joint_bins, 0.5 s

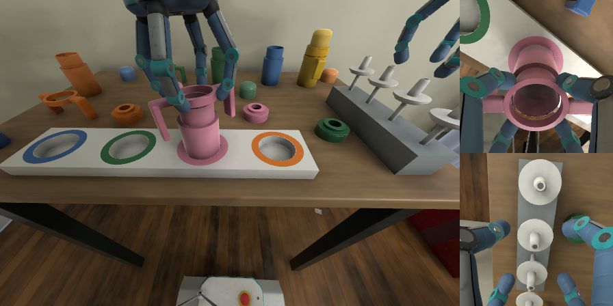R joints 82 74 -76 118 97 -83 8, 409 -285 944, 0 -1 -100, 61 79 -1, 70, tips 0 -42 123, 41 0 123, 0 42 123, -42 0 123. L joints 82 37 -70 112 -88 87 84, 354 57 918, -9 -8 -99, 99 -13 -8, 56, tips 0 34 123, 35 0 123, 0 -35 123, -35 0 123. Torso joints 409. Base. Camera 158 3 1003, 71 2 -71, 3 -100 0

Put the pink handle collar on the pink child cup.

128 128 128 128 128 128 128 142 128 128 128 128 128 128 128 128 128 128 128 128 136 121 119 135 113 134 145 84 128 128 128 128 128 128 128 128 128 128 128 128 128 128 128 128
